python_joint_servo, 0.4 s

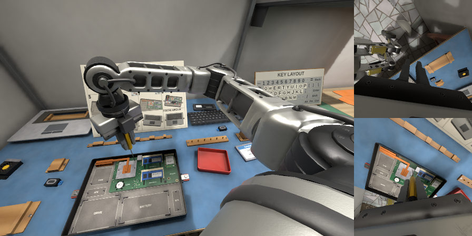R joints 83 33 -76 109 -92 102 64, 399 -100 119, -1 0 -100, 19 -98 0, 16. L joints 133 78 -110 133 -68 101 155, 289 289 196, 0 0 -100, 99 16 0, 16. Torso joints 302. Base. Head -39 39. Camera 106 -54 424, 60 -49 -63, -63 -78 0
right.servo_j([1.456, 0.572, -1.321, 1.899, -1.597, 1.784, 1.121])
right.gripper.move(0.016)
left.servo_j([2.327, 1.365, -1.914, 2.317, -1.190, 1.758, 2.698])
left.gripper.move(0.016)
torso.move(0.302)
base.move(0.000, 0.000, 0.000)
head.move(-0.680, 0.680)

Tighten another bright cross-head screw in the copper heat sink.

right.servo_j([1.467, 0.579, -1.334, 1.903, -1.592, 1.769, 2.091])
right.gripper.move(0.000)
left.servo_j([2.331, 1.362, -1.911, 2.313, -1.184, 1.762, 2.698])
torso.move(0.300)
head.move(-0.677, 0.680)
